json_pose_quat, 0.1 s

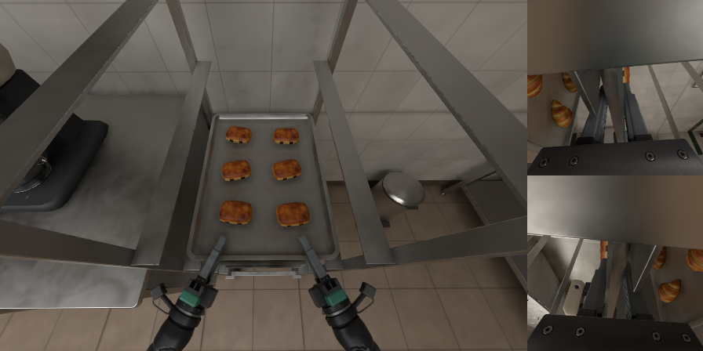R 350 -101 912, 91 41 -1, -1 0 -100, 20. L 349 104 912, 92 -40 -1, 1 0 100, 20. Base. Head 0 60. Camera 267 0 1400, 50 0 -87, 0 -100 0
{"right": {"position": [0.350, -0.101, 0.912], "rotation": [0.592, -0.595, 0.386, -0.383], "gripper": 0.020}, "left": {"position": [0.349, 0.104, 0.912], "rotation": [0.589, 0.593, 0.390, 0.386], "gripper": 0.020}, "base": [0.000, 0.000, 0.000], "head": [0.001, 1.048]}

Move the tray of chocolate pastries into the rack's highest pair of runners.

{"right": {"position": [0.326, -0.102, 0.920], "rotation": [0.597, -0.590, 0.378, -0.391], "gripper": 0.000}, "left": {"position": [0.325, 0.104, 0.919], "rotation": [0.594, 0.588, 0.382, 0.394], "gripper": 0.000}}
